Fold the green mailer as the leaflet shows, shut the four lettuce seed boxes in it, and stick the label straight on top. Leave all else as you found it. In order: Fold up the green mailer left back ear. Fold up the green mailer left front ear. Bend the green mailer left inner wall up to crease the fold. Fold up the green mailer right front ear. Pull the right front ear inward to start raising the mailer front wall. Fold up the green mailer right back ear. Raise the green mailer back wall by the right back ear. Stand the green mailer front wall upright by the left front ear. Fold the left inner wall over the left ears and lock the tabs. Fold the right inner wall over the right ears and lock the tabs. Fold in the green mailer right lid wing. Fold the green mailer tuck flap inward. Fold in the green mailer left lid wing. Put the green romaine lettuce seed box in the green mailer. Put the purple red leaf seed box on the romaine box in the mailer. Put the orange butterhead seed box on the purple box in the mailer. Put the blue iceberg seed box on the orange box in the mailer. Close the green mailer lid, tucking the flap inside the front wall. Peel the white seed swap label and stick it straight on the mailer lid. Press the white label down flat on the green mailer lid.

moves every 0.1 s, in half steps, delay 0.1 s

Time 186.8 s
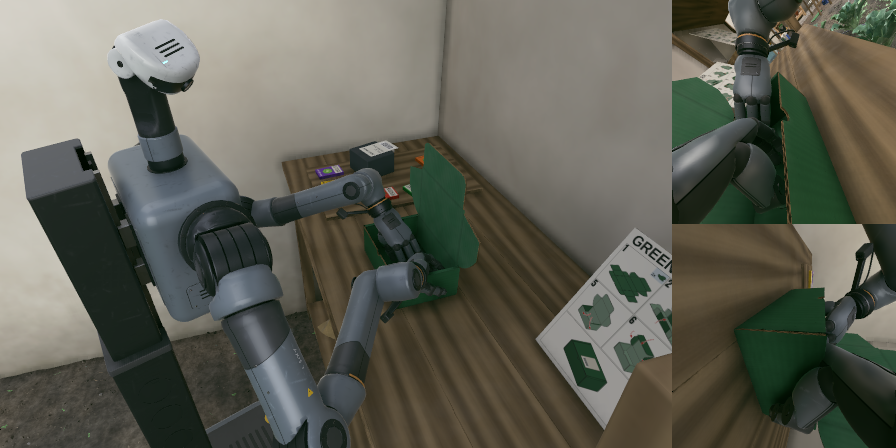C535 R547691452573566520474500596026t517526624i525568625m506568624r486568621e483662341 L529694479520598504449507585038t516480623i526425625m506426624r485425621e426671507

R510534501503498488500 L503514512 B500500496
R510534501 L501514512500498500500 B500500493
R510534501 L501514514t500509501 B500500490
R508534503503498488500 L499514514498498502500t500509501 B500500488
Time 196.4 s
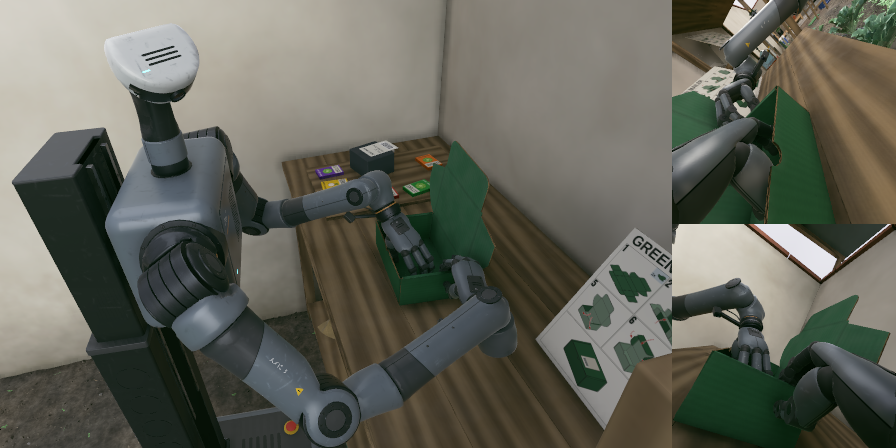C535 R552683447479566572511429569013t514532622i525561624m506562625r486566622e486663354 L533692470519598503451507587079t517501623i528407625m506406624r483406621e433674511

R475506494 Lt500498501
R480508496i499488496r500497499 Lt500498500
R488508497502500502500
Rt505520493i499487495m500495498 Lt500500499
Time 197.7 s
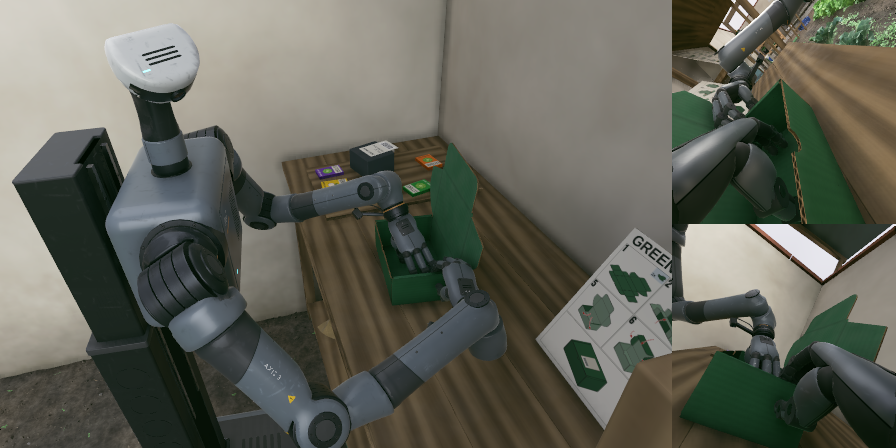C535 R547684447479566572510428569017t513532622i525565624m506565625r486569622e482665352 L536694471520598500467506594078t517501624i528406625m506406624r483406621e438672513

Rt503486501i501510500m500511499r499506499 L500508500
R502498498t503489501i501510500r499507499
R490482499t502494501m500505500r499506499 Lt501499500
R480462496498500498500t501499501i500501501m500500501
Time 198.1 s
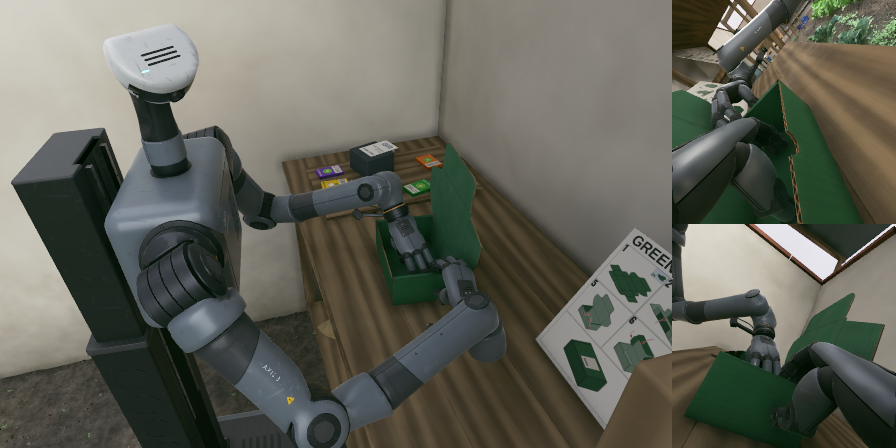C535 R547684446479566572511428569039t516519623i526575624m506575624r485576621e482665351 L536694470520598501467506594079t515502624i528406625m506406624r483406621e438672513

R470436485489504489500r500499500 Lt502498500
R470416475480508476500t501500500i500498500
R477426468466512461500r500497500 Lt503498500
R487450469460514454500
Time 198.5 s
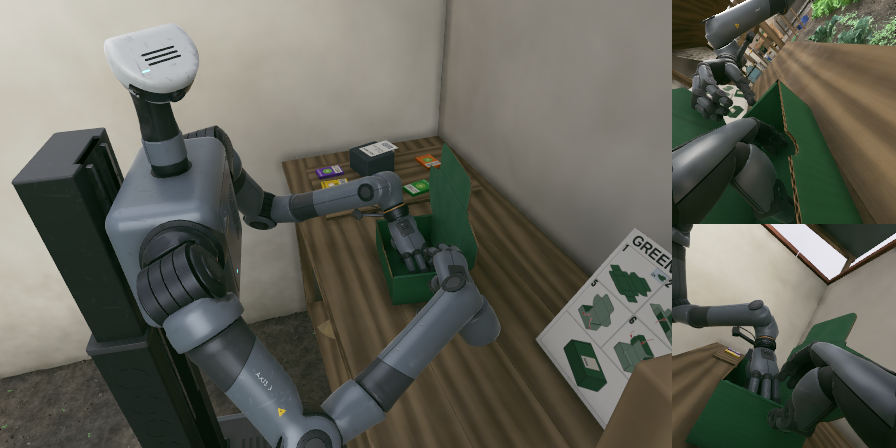C535 R542672443487573567507433574039t516519624i526575625m506574625r485576621e479663341 L536694471520598501467506594079t515502623i528406625m506406624r483406621e438672514

R494474482473510468500r500499500 L500506502t503497500
R500490496491504489500
Lt503497501
hold
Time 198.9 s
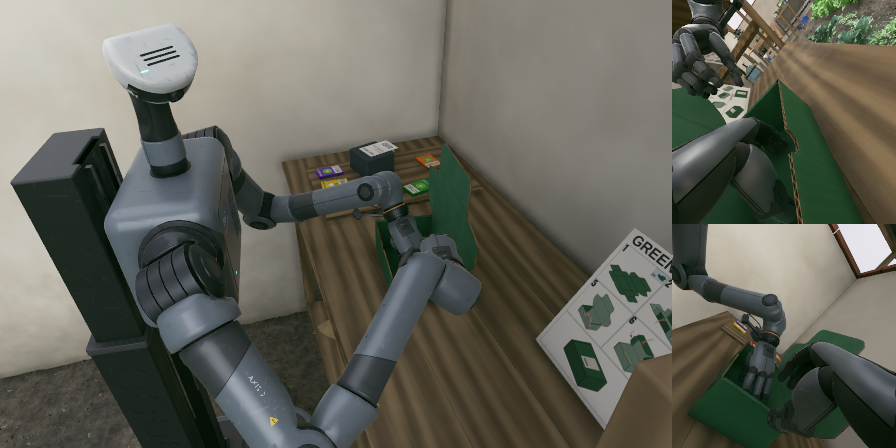C535 R541665438510585551499449586039t517519623i526574624m506574625r485575621e479657332 L536694471520598501467506594078t517500623i528406625m506406624r483406621e438672514

hold
hold
R538500474512504503500t500505500i500495500m500494499r500495500
R573502447525510506500t500511500i499490500m500488499r501489500 Lt502499501
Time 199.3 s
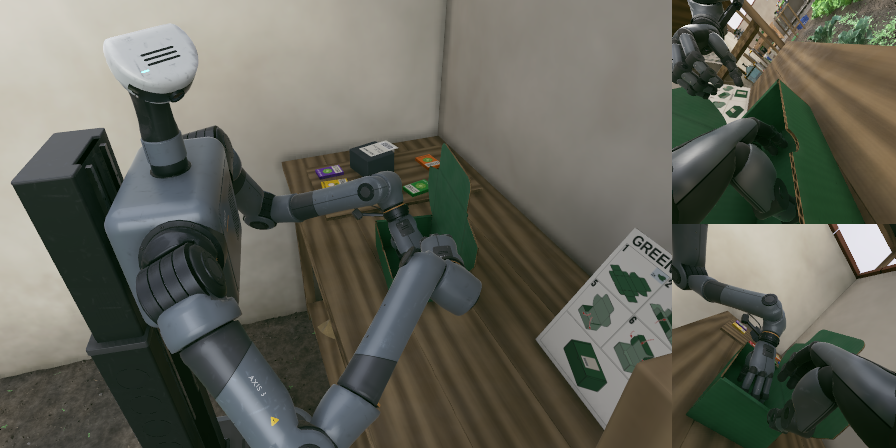C535 R544665436510584554500446584037t517520623i526573624m506573625r485574621e479657332 L536694471520598501467506594077t517500624i528406625m506406624r483406621e438672514

R586504436531512507500t500511500i499489500m500488500r501489500
R587502440531512505500t500510500m500496500r500495500 L500508498
R587500466526510504500t500503500i500495500m500496500r500495500 Lt502499500
R582502500520504504500t500503500 L498508502
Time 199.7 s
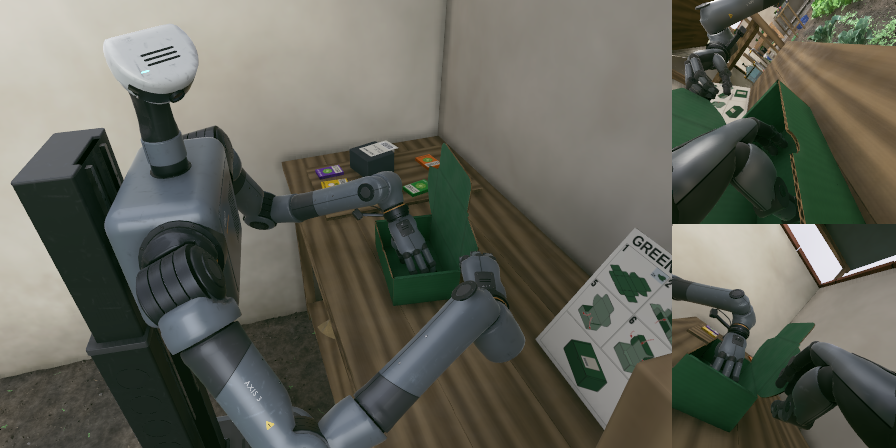C535 R563664425512570570509429570014t517532624i525562625m506563624r486563621e479660337 L536694470520598501467506594078t517501624i528406625m506406624r483406621e438672514

R553504547510496503500t501505498i500497499
R519504579502490502500t500501500i500499500 Lt502498500
R502502562498492500500t500504499i500497499m500499499
Rt501510497i499494498m500497499
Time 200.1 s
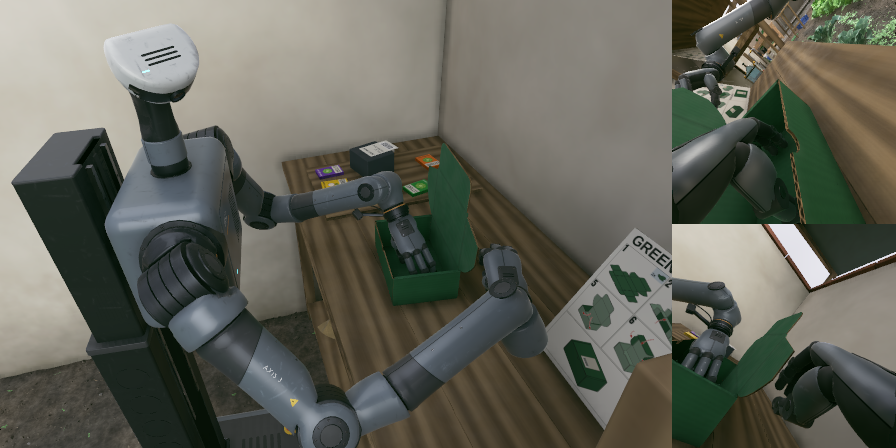C535 R569665436507567574507426567009t517534623i525560624m506560624r486560621e487659347 L536694471520598501466506594078t517501624i528406625m506406624r483406621e438672514

R500500502500500498500t500499500i500501500m500499500
R502500496t500495502m500501501 L500508498
hold
R498500500i500501501 Lt501498501
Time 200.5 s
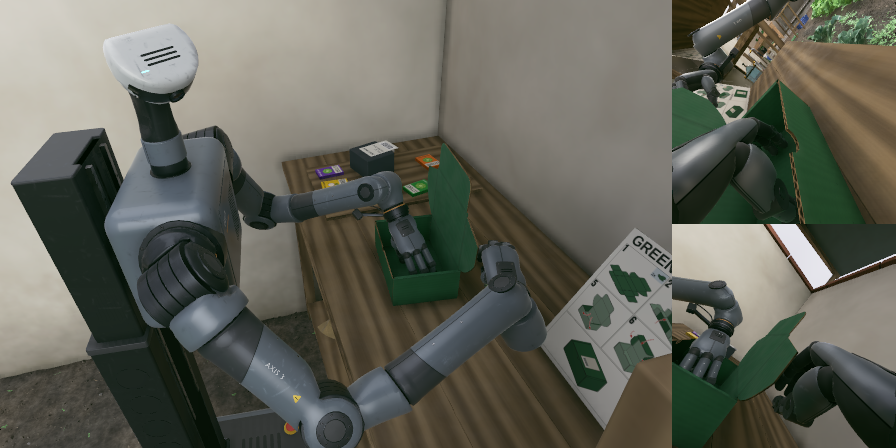C535 R570665436507567574506426567009t517534624i525560624m506560624r486560621e488659349 L536694471520598501467506594078t517501623i528406625m506406624r483406621e438672514

R486498501500498502500e495500488 L500510500
R474498498500496502500e488502481 L500512500
R461504492500494500500
R453512490 L500514502
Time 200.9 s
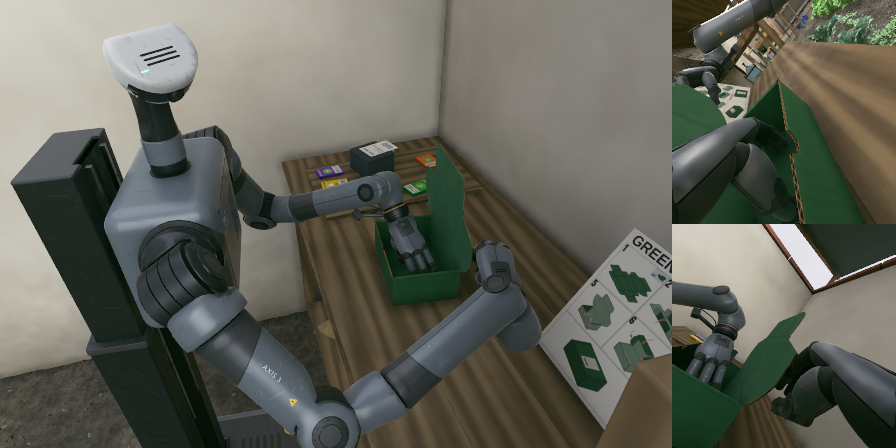C535 R564665436505567574505426567011t517533624i525560625m506560625r486560621e485660345 L536694470520598502466505594079t517501624i528406625m506406624r483406621e439671513

R450516499
R449516509
R452514523500506500500
R455510534500514500500 Lt502497500
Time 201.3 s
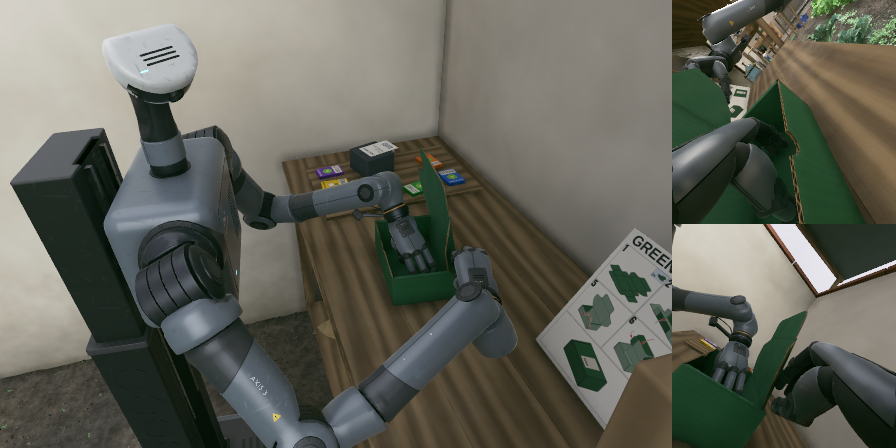C535 R553667437506567574506426567011t517533624i525560625m506560625r486560621e477664341 L536694470520598502466505594079t517502624i528406625m506406624r483406621e439671513

R463504540500522502500 L498512504t501496500
R472498545500522502500i500501500
R471494557e494502499
R472492567500500500500
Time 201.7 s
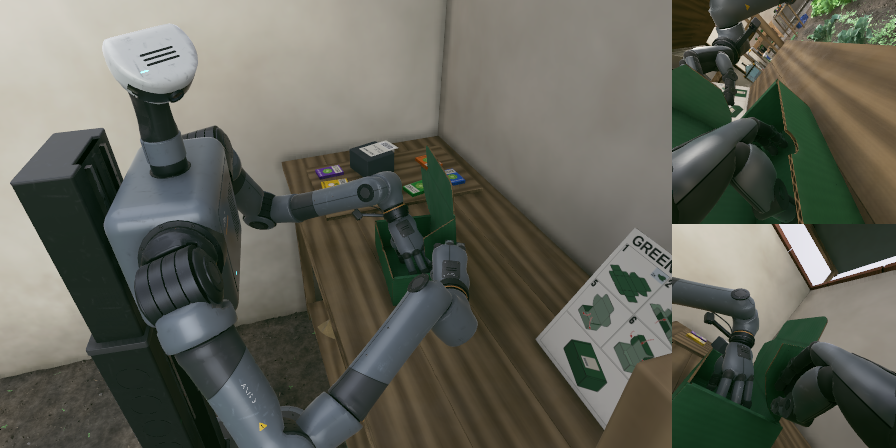C535 R546667446515567573515426565010t517533624i525559624m506559624r486560621e471667339 L536694471520598502466505594078t516501623i528406625m506406624r483406621e438671514

R484492570500500498500
R500492568500506498500m500503501 Lt502496501
R515496559500508500500 Lt503496501
R528500546500508500500m500501500r500502501 Lt504496501
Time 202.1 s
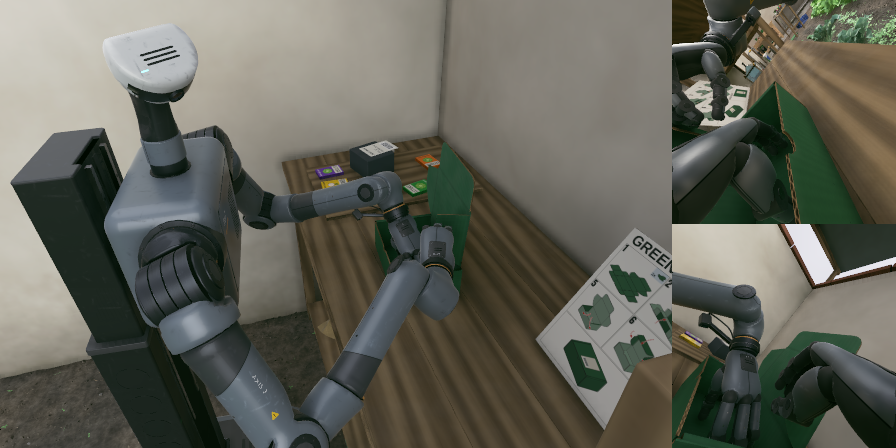C535 R545666459518567572516425565011t517533624i525560625m506561625r486559620e475667345 L536694471520598502466505594078t515500623i528406625m506406624r483406621e438671514

R537504533500510500500r500503501 L500512500
R536506525500510502500
R527504514 Lt504497501
R516504505r500503501 Lt505497501
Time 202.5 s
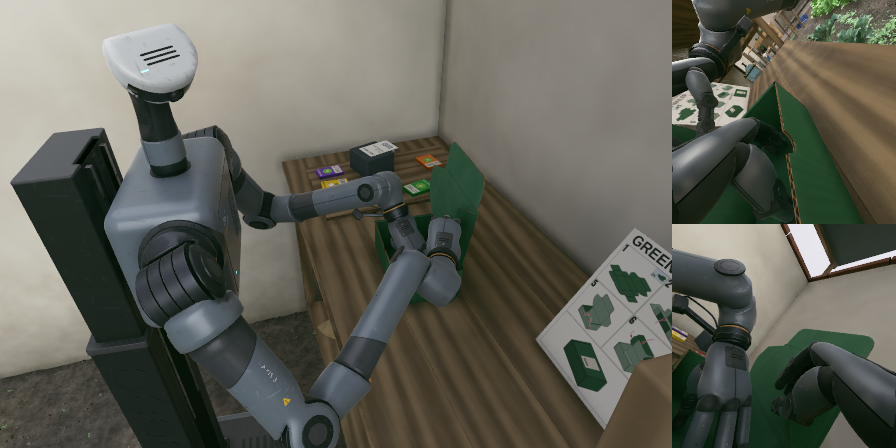C535 R551666465521567571520425564011t517533624i525560625m506561625r486560621e478667351 L536694471520598502467505594078t515500623i528406625m506406624r483406621e438671514

R510502501 L500512498
hold
hold
R498502496 Lt505496501
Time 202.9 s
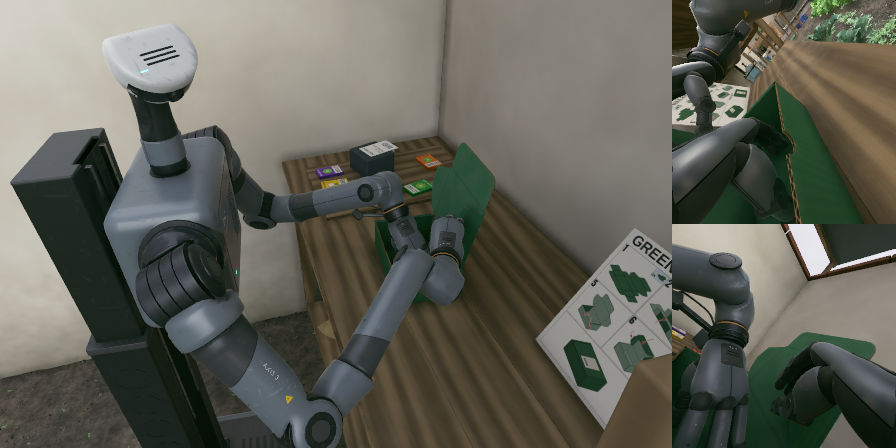C535 R552666465522567571520426564011t517533624i525560625m506561625r486560621e479667351 L536694471520598502467505594078t516501624i528406625m506406624r483406621e439671514

R468498479500492498500r500503501
R440496459500486498500 Lt506496500
R455496448498490500500
R489498445
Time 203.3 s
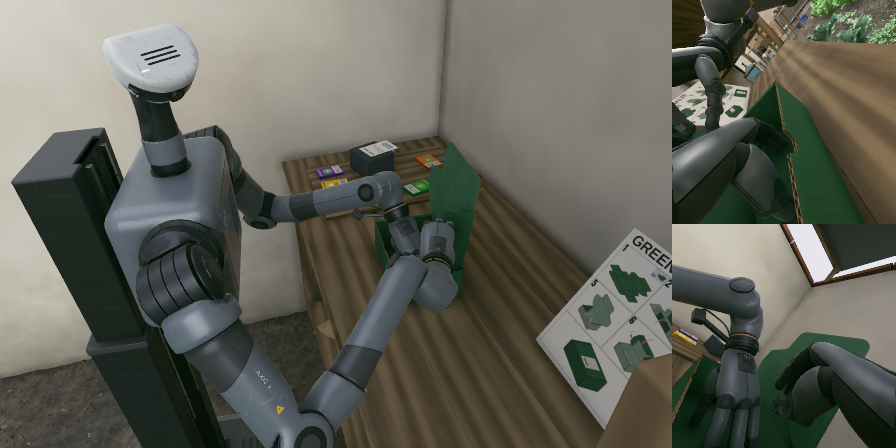C535 R543666457518567572516426565011t517533624i525560625m506561625r486562622e474667343 L536694471520598502467505594079t516501623i528406625m506406624r483406621e439671514

R507500445r500500499 L498512500
R509500445r500499500 L498512502
R501490444498496500500r500498500
R493480442494494503500 Lt505496501
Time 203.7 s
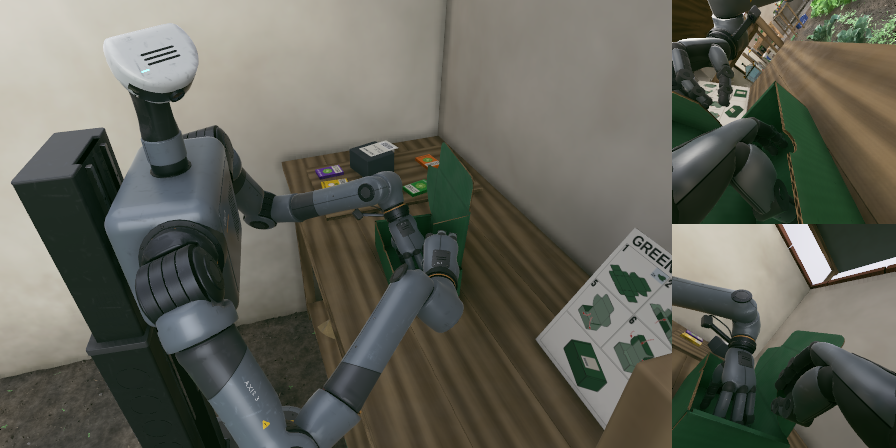C535 R544664445517567572515426566011t517533624i525560625m506561625r486562621e471665335 L536694471520598502467505594078t517500623i528406625m506406624r483406621e439671514

R491474443492494503500
R491476449494496503500
R495486468496496500500 Lt504496501
R499496490498498500500
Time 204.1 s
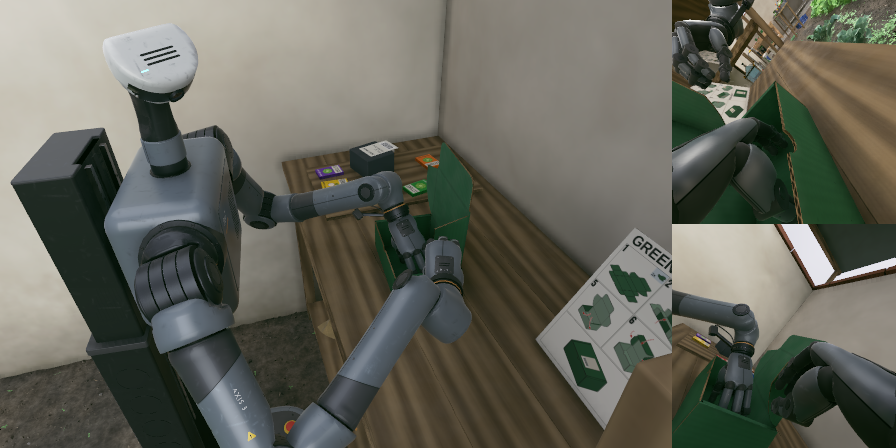C535 R542660434514571569514429569011t517533624i525560625m506561625r486561621e469661328 L536694471520598502467505594078t517500623i528406625m506406624r483406621e439671514

hold
Lt504496501
hold
Lt504497501
R502502502
R504502502
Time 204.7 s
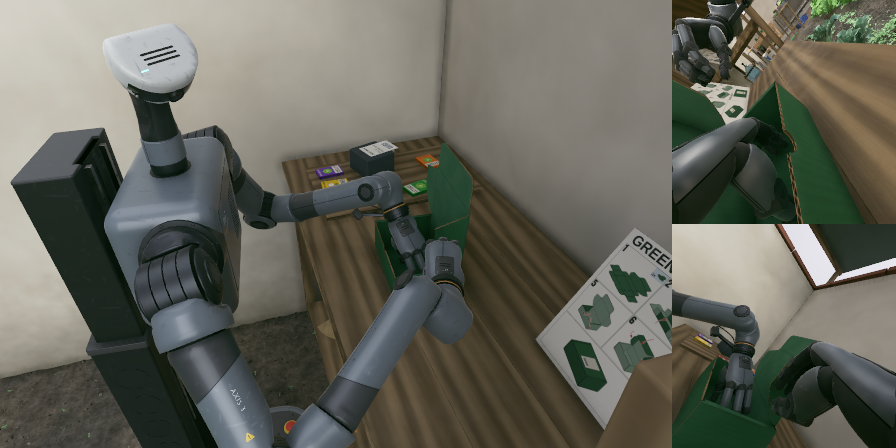C535 R542660434514571569514429569011t517533624i525560625m506561625r486561621e469661328 L536694471520598502467505594077t517500624i528406625m506406624r483406621e439671514

hold
Lt504498501
hold
hold
Rt500495500i501505500m500505500r500505500 L498494500t501497500i500504500m500505500r500505500
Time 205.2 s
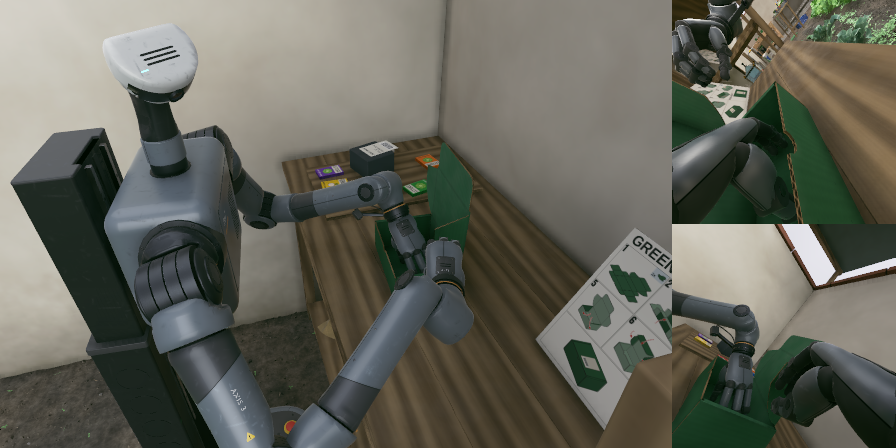C535 R543660434514571569514429569011t517533624i525560625m506561625r486561621e469661329 L536694471520598502467505594077t517500624i528406625m506406624r483406621e439671514

Rt500489500i501511500m500511500r499509499 L499472506t500492499
Rt500485500i501515500m500514500r499514500 L499440536496494500500t499499499i500504500m500505500r500505500
Rt500483499i502517500m500515500r498517500 L494416565498490500500t499498499i500504500m500504500r500504500e504484524
Rt500482499i502517500m500517500r499513501 L492398563t499498500i500502500m500501500
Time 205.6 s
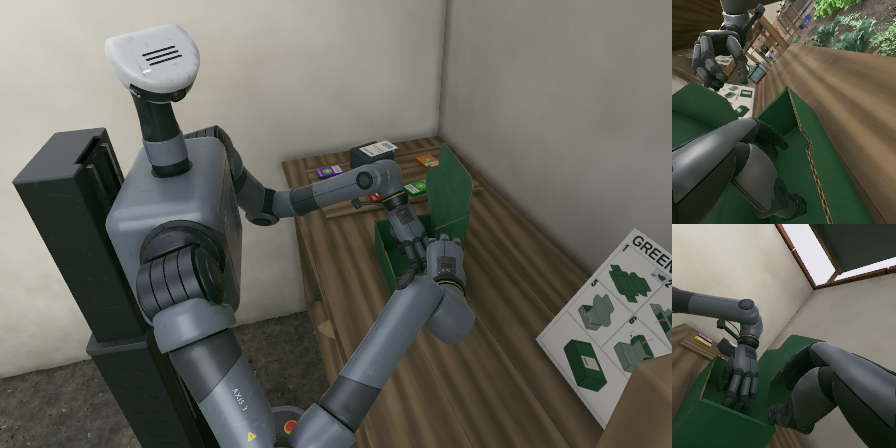C535 R543660435514571569514429569041t517518624i526576625m506576625r485575621e469661329 L535683478519598501463506593067t517496623i527412625m506412624r484412621e439669517

R494502505494500499500t500482500i502517500m500518500r498518500 L491392555496498500500t500487500i500506500m500503500r500502500
R474506521469500493500i501512500m500513500r499514500 L489412571480504502500t500497500i500501500m500501500
R450508541445502487500e543458486 L481438596462512502500t500502500e497490516
R448512565436502486500e564474524 L471458619450516503500i500499500
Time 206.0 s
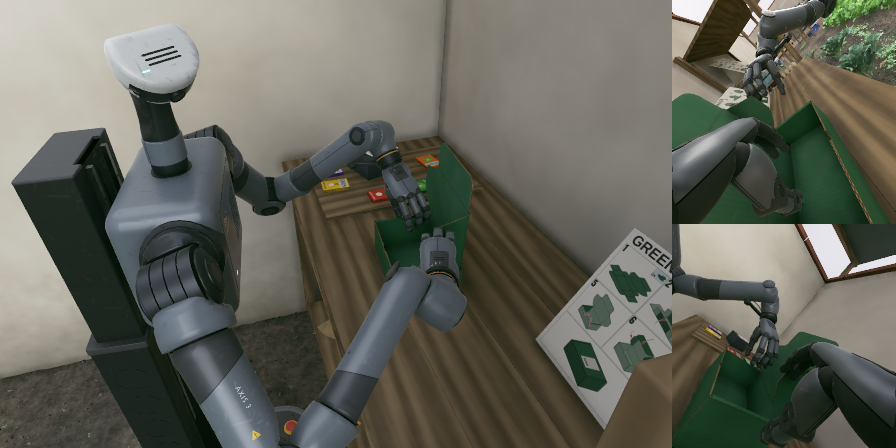C535 R537662438517583553511445583076t517500624i528593625m506593625r483593622e474656326 L532664493519597487466519592060t517490624i527414625m506414624r484413621e441665522

R462516586441502487500e583488569 L471466625444514505500e495476533
R489520595455502494500e587492594 L488460608439508512500t500501500e507454550
R509524600468500501500r500501499e578490607 L508446586436500522500e526448544
R515524601474498504500 L526432560435492532500e544458522
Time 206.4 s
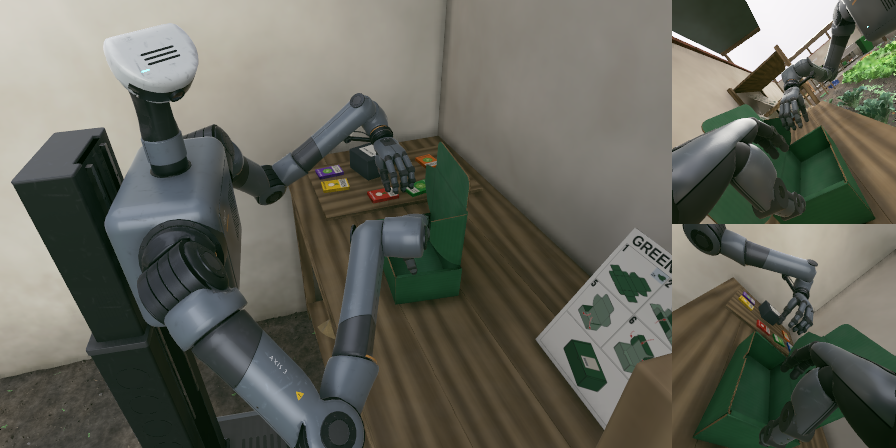C535 R533666454522595523509474596077t517500624i528594625m506594625r483594621e487654339 L528656513512585449470552580062t517493624i527414625m506414624r484413621e441660528

R515528599476498504500 L538424537437486538500
R510544587480500504500 L541424526440484542500
R507562572484500503500 L545430526442484544500
R502580548 L571454530452486549500
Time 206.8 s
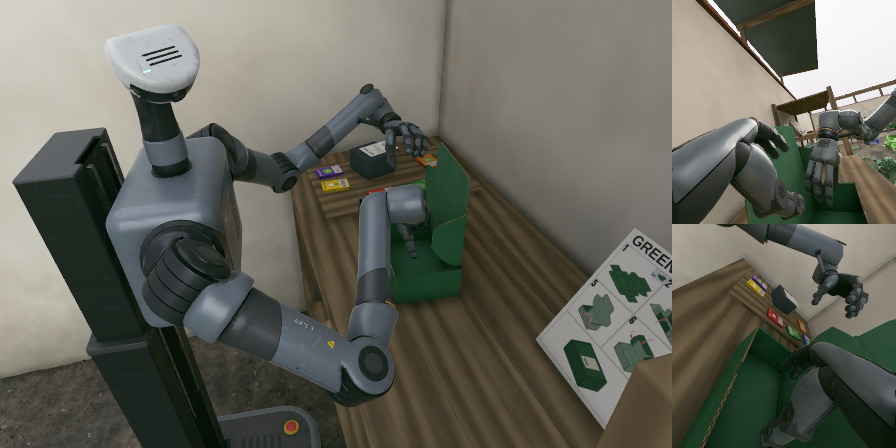C535 R536674473519598506509492599077t517500624i528594625m506594625r483595621e500650362 L536638521498554416445570546062t517493624i527414625m506414624r484413621e451652531

R501588528 L597482523467492551500
R501582514 L595504483480496542500
R501564508 L575516441490498527500
R499546506 L546522413497498514500
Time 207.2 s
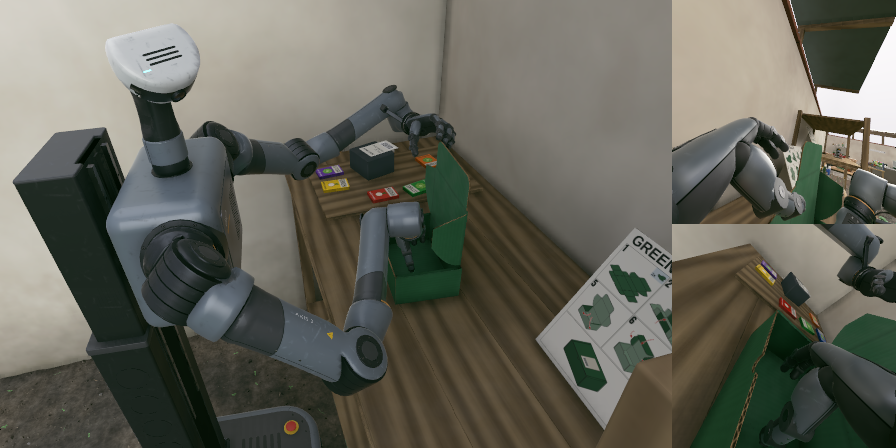C535 R536691479519598504509494599077t517500624i528594625m506594625r483595621e497654370 L554634521488531406422556528062t517493624i527414625m506414624r484413621e466642529

R495532507 L522520408
R496516504 L509518419
L508514437
L509510465
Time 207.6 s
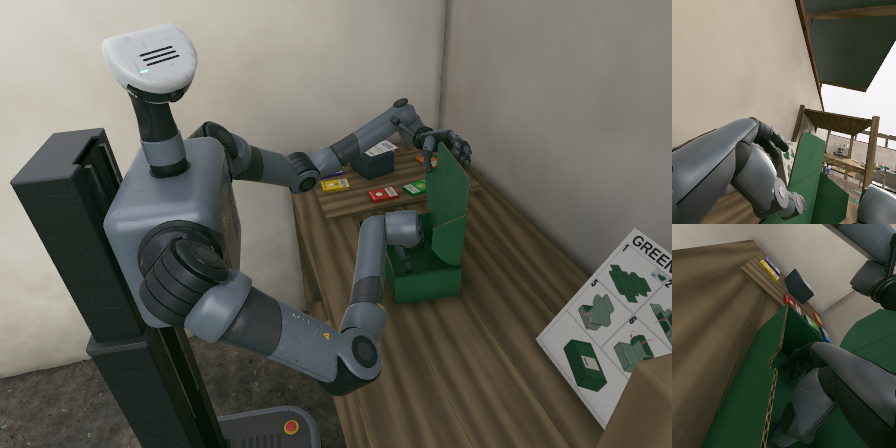C535 R535696480519598504509494599079t514498623i528594625m506594625r483595621e496656371 L559638503487530406420553528062t517493624i527414625m506414624r484413621e467649522

L505504489
Rt504503500
Rt504504500
hold
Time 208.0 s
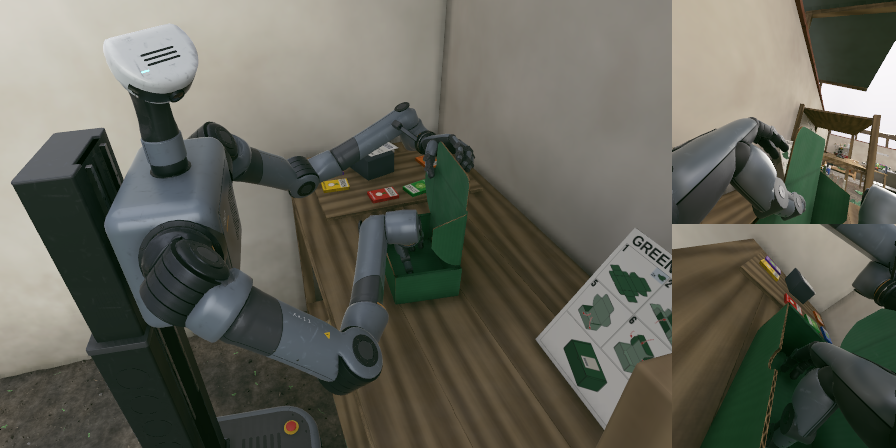C535 R535696480519598503509495600080t515497623i528594625m506594625r483595621e496656372 L559638500487530406420553528062t517493624i527414625m506414624r484413621e466651521

R502510498t505505501
L504502502
Rt505505501 L504502502
hold
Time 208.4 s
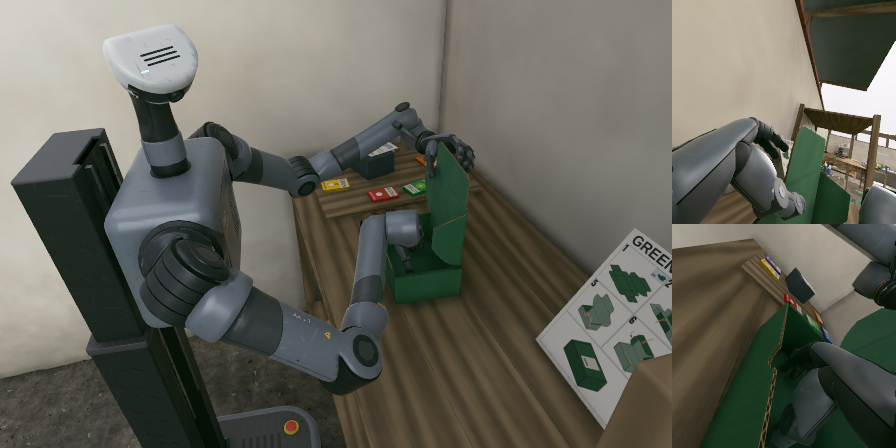C535 R536696480519598503508495600079t516498623i528594625m506594625r483595621e496655372 L560638500488530406420553528062t517493624i527414625m506414624r484413621e466651521

hold
R500514500t505506502 L502500504505502487500t500495500i500505500m500506500r500505500
R500516500 L503498506510504473500t500489500i499510500m500511500r501511500
Rt506507502 L498496504514502459500t500495500i500502500m500501500r501506500
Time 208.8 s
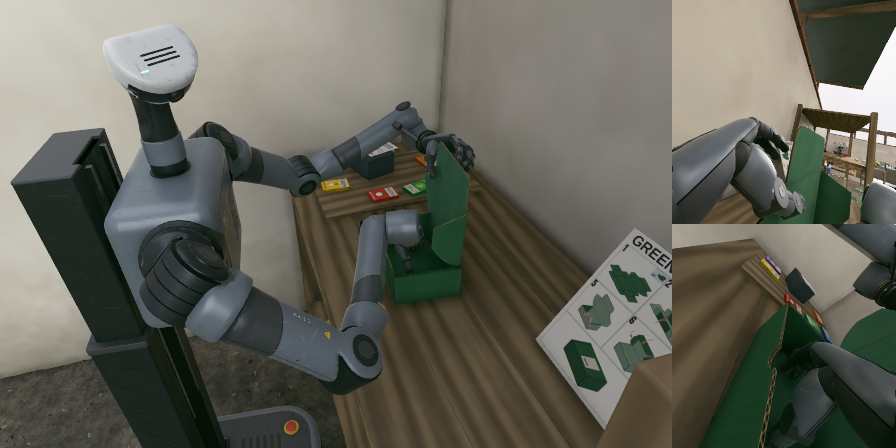C535 R536696480520598503508495600080t516497623i528594625m506594625r483595621e496655372 L560638500489535407426560531053t517488624i527419625m506420625r484419621e468650521

Rt506508501 L496496500515500448500t501486498i500506499m500502499r500504500e500498500
L494494497515500444500t501476495i499511498m500504499
Rt506508501 L494494497517502442500t502470492i499516497m500509498
Rt506509501 L490498497518502436500t501475493i499516497m500511498r500502500
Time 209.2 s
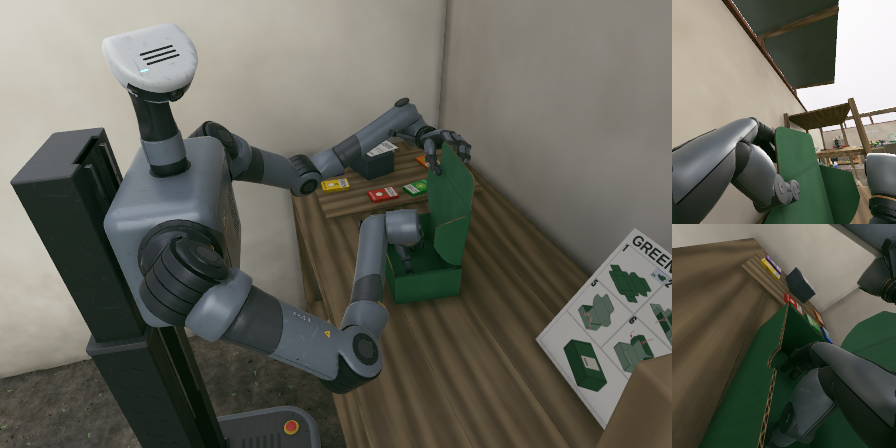C535 R536696480520598503508496600079t516498623i528594625m506594625r483595621e496655372 L559637500506547412455580539028t519470621i526426624m506425623r485422621e468650520

Rt507509501 L486502495522502430500t499488497i499512498m500507499r501509500
L482506496521502426500t497498500i499507499m500501501r500502500
Rt507509501 L481508494523502424500t496502501i499506500m500500502r501508500
L483514494523502424500t496503501i500505500
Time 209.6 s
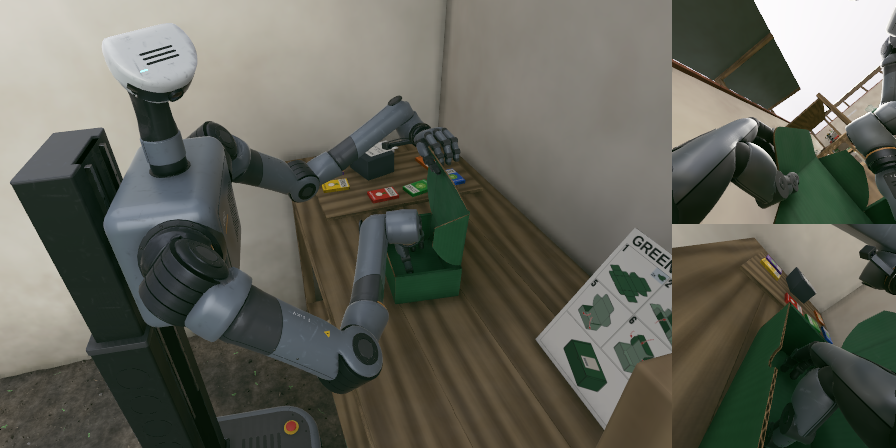C535 R536696480520598503508496600079t516498623i528594625m506594625r483595621e496655372 L555637499533549419501585552023t522468622i526427624m506430623r485428621e465654518

Rt507509501 L485522493523502424500t495504501i500504500r501506500
R500516498 L487526491525502423500t495505501r500503500
Rt508510502 L487530491525502425500r500502500
L491530493522502432500t497506501i500501500
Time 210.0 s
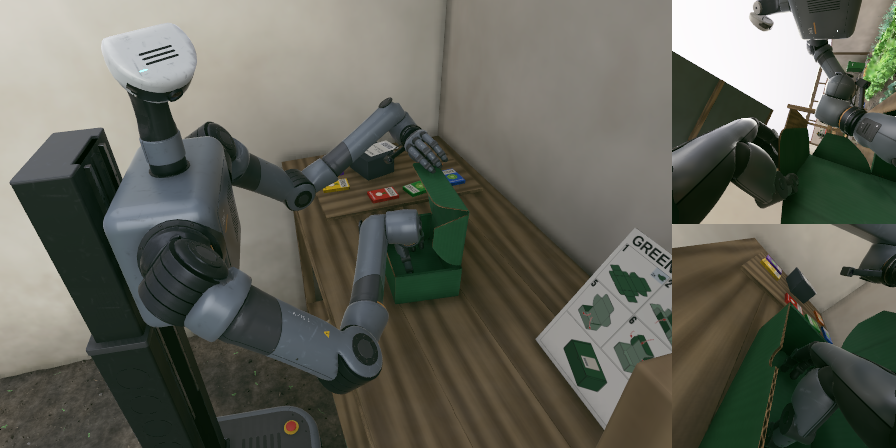C535 R536696480520598503508496600078t516499623i528594625m506594625r483595621e496655372 L552640499558535427544562565022t520468622i526430624m506431624r486434621e462659515

L495530492520502436500i500500501e478514504
L497532494521502440500t498507502e473510515
L498534496521502440500m500499500e478512504
L500536496522502434500
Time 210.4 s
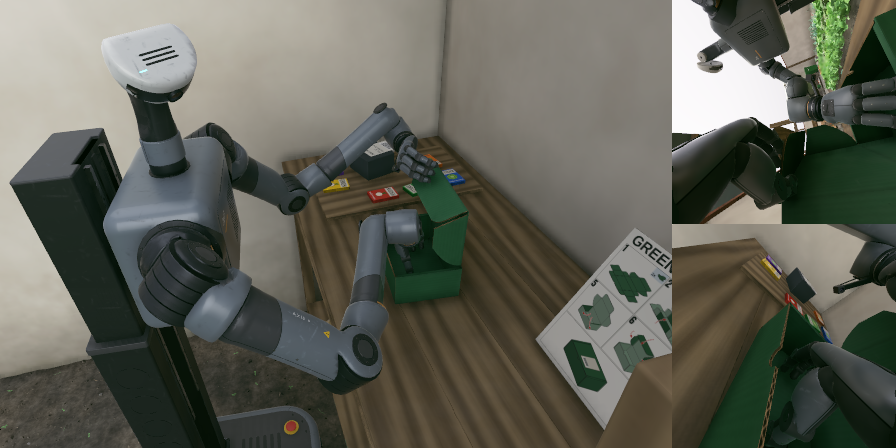C535 R536696480520598503508496600078t516499624i528594625m506594625r483595621e496655372 L550643498570514430566526571023t519469622i526428625m506431624r486435621e458662516

Rt509509501 L504538496522500436500
L506530495516500458500
L508520497507498491500t497507502
Rt508508500 L510498503495498537500i500503499e498490518
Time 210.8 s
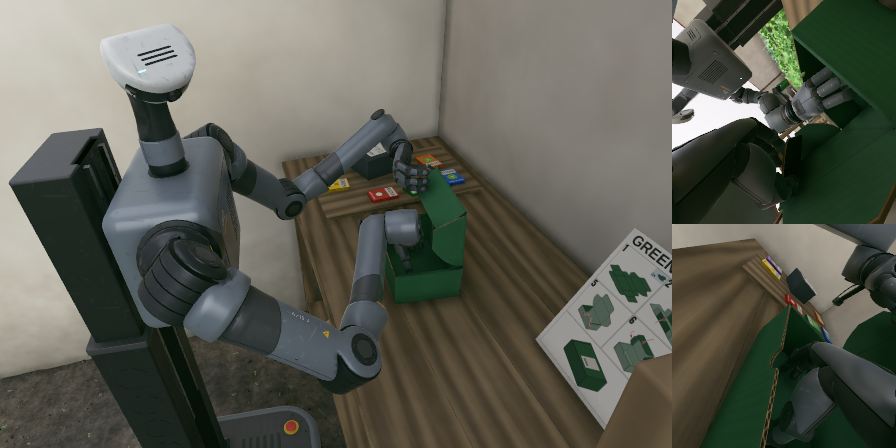C535 R535696480520598503508495600076t518501624i528594625m506594625r483595621e496655372 L549646498571497430570499571026t520470622i526427625m506430624r486435621e457664514

L511484509485498574500e498474540
Rt506506500 L509476515478496588500e500470540
R500520500 L504472524476496589500e505472532
R500520500t504503501 L498472542480498570500t499505501i500500499m500497501r499492500e507470530
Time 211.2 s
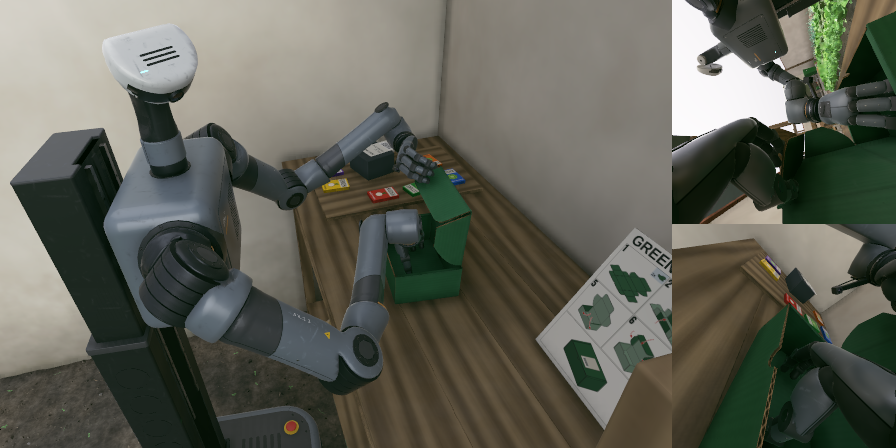C535 R536695480520598503508495600073t520504624i528594625m506594625r483595621e496655372 L550642500564527428556547568030t517475623i526427625m506430624r486435621e457658521

Rt503501501 L494472563486500549500t499507501i500497500m500495501r499490500
L493474571490500539500t500506500m500495500
R502520498t502500500 L493474571489500537500t500504500i500497501
Rt502500500 L493474571489498535500t500501500i500499500
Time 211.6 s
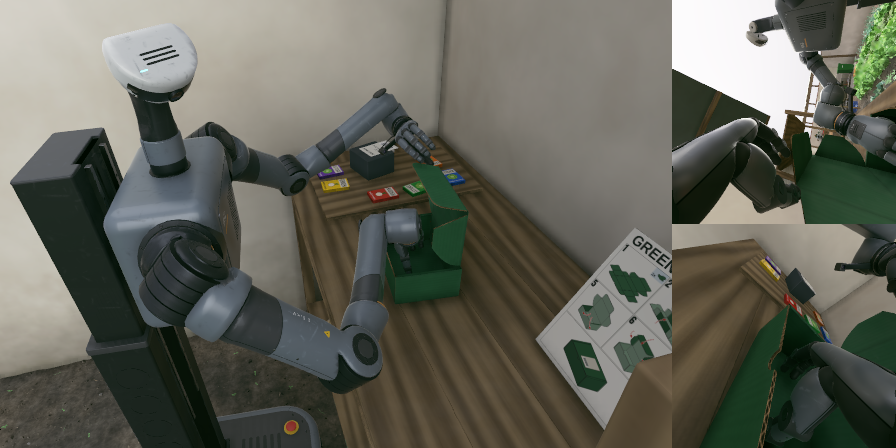C535 R535695481519598503508495600074t519503624i528594625m506594625r483595621e496655372 L548636514553540425537569563041t517482624i526424625m506425625r485425621e459650528

Rt501500500 L492474565491498533500r500499500
Rt501499501 L496484541496500520500i500501500
L503496512
Rt501499500
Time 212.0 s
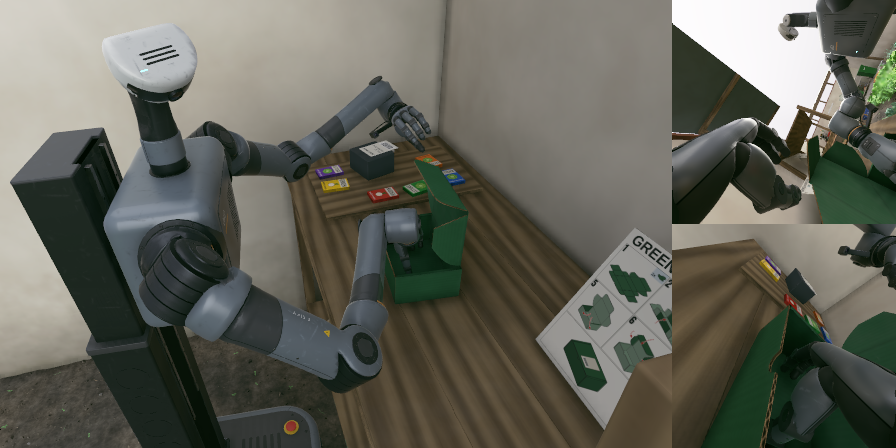C535 R535695481519598503508495600076t518502624i528594625m506594625r483595621e496655372 L546632524547544423526576560041t517482624i526424625m506424624r485424621e461644531

R505520491t501499500
Rt501498500
hold
Rt501497499 L504504500
Rt500496499
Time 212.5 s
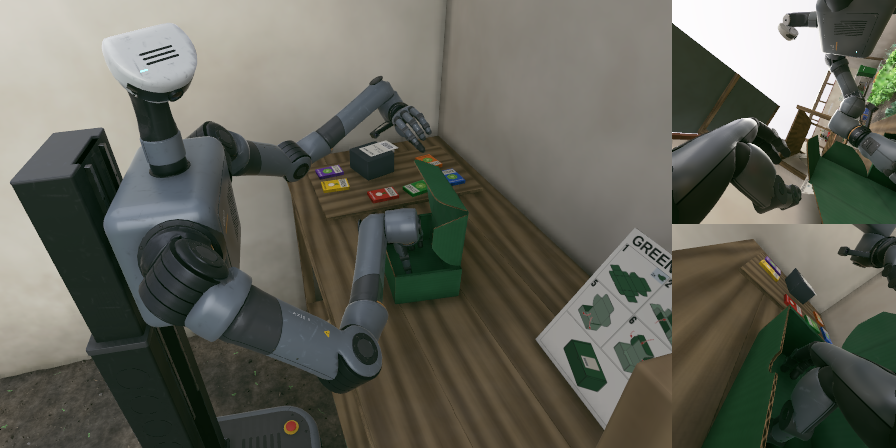C535 R535695481519598503509495600075t518502624i528594625m506594625r483595621e496655372 L546632523547544424526576560041t517482624i526425625m506424624r485424621e461644531

L504504500
hold
Rt500495500
Rt500495499
L509524509499492512500t500493500i499507500m500505500r501506500
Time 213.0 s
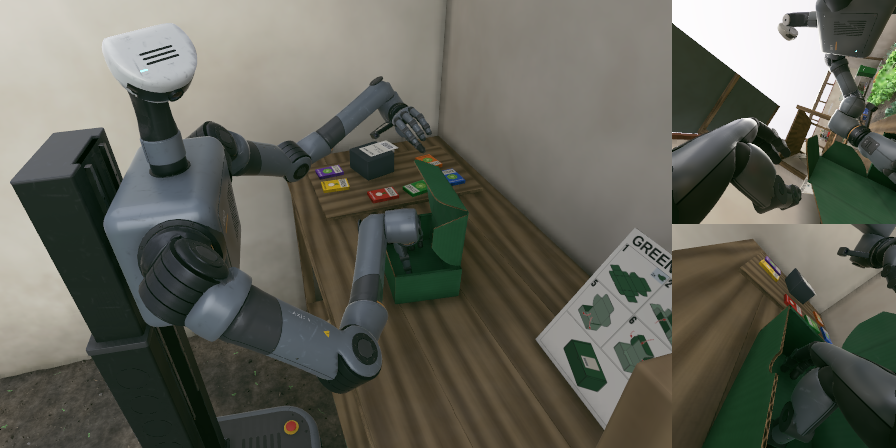C535 R535695481519598503509495599076t518501624i528594625m506594625r483595621e496655372 L546633523547544424526576560041t517482624i526425625m506424624r485424621e461644531

Rt500494499 L516562525499478534500t500488500i499512500m500511500r501512500
L522590538498470548500t500488500i499513500m500512500r501513500
R505518493t499493500 L524596542497466551500t500495500i499507500m500510500r501506500
L531590533498468548500t500496500i500504500m500505500r500504500e483506508
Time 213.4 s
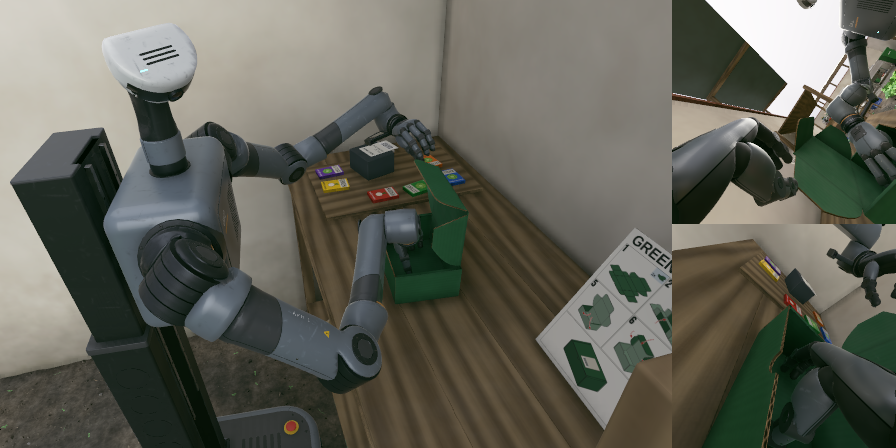C535 R535696481519598503509495599076t517501624i528594625m506594625r483595621e496655372 L550649530545557432490579560017t517470624i525438625m506437625r486437621e456647532

R505518491 L544580518500472542500t500496499i500504499m500500499e500496502
L550558481501484530500t501489497i499507498m500502499
Rt501495499 L546530433501500514500t500498499i500501499m500501500
Rt502498499 L529510427502508504500t500495499i500502499m500502500
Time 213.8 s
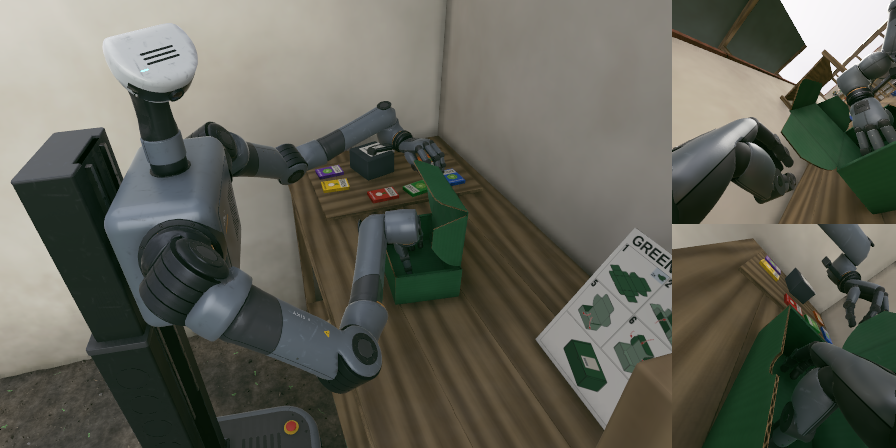C535 R535696481519598503509495599083t515494623i528594625m506594625r483595621e496655372 L558663526538567436466574557005t517463622i524443624m506439624r486439621e459648530

Rt502501500 L512500461502506500500t501492497i500504498m500503499
Rt503503500 L501500492
R502514498t503504501 Lt499506502i500496502m500499501
Rt504505501 Lt499509503
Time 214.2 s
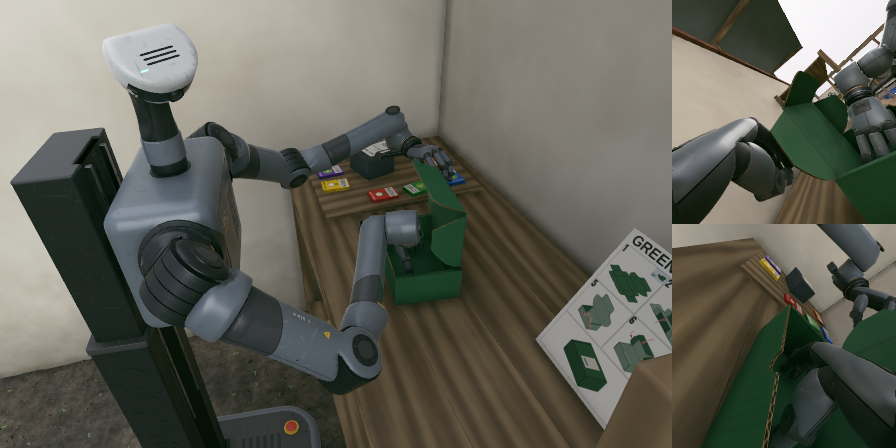C535 R536696480519598503509495600084t515494622i528594625m506594625r483595621e496655372 L560662521536567436467574559000t517459621i524444623m506442623r486439621e460648529

Rt504506501
Rt505508502 Li500498500
Rt505508502 L500500502
Rt505509502
